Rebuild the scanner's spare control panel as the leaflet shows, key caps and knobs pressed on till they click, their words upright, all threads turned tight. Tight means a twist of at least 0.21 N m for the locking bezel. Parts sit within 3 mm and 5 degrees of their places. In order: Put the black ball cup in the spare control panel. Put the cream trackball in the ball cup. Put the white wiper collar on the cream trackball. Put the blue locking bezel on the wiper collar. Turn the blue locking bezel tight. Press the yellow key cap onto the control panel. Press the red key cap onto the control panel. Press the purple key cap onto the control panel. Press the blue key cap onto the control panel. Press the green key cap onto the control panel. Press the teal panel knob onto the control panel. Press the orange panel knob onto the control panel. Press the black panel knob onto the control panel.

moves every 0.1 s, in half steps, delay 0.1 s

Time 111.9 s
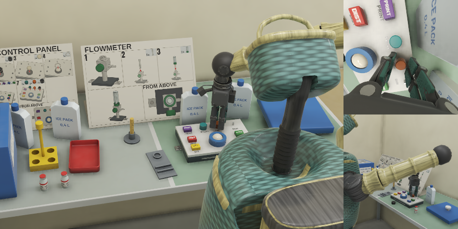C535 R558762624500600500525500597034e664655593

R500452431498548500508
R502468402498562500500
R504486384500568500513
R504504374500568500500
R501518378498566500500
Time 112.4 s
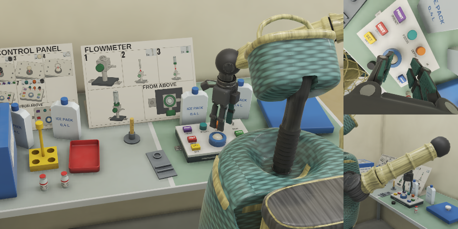C535 R558753601500600501568500573048e665641585

R501534388498568500500
R501544406498562500500e458468493
R502550433498544500500e460486504
R501544465498526500500e469500510
R501526488
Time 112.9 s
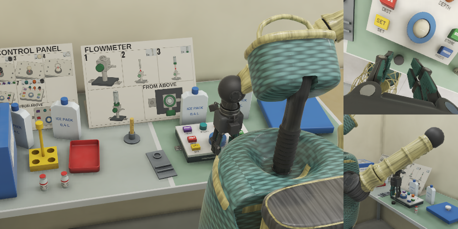C535 R559763577500600500595500530048e655634583

hold
R500500498
hold
R500504500
R500514500
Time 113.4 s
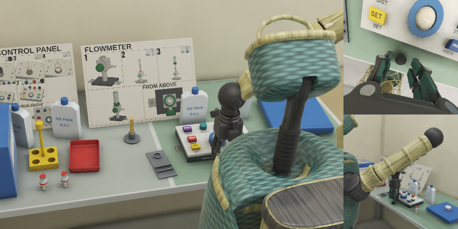C535 R559765576500600500596500528048e654635584

R500526500
R500534500
R500534500
R500526498
R498516500502500500500
